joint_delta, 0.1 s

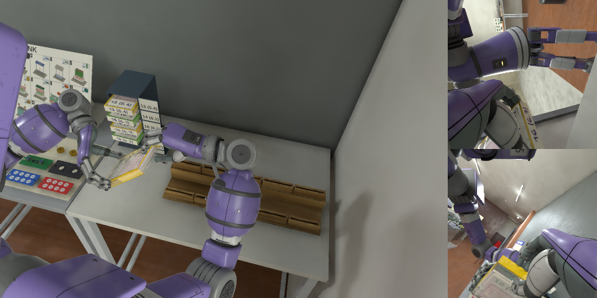R joints 56 17 -4 100 108 -93 -45, 424 -47 306, -10 73 -68, -10 67 74, 23, tips 15 28 124, 24 66 125, 6 66 125, -10 40 66. L joints 61 36 -33 91 121 -103 -143, 405 78 188, 9 -86 -51, 99 12 -2, 90, tips 14 10 123, 21 -95 125, 4 -95 126, -13 -96 122. Torso joints 485. Base. Camera 24 -382 857, 64 25 -72, 40 -91 5

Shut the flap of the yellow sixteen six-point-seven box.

R493509509489509488485499t500500500i500499500m500501500r500500500 L500500500500500500500485t500461503i499529499m500515499r500505500 B500500500
